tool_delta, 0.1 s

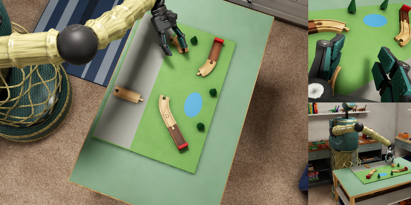R 137 1323 639, 44 55 -71, -85 0 -52, 60. Camera 1409, 4 96 29, 100 -4 0

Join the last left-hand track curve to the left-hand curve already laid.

R476469475510500493500
